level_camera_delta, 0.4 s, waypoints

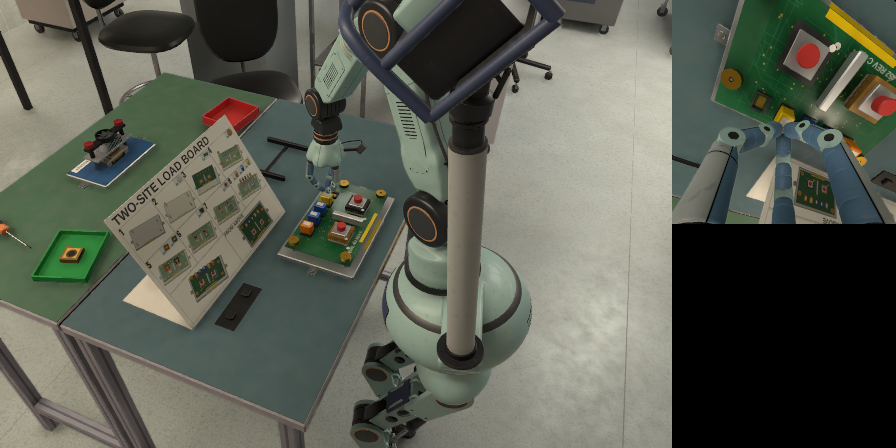R -19 896 1097, 1 100 -1, -41 0 -91, 2, tips 0 -11 145, 7 4 145, -8 4 145. Base. Camera 987, 0 68 73, 100 -1 0

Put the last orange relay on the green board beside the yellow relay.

R490485525501549500541t500482501i519511502m482510502 B500500500
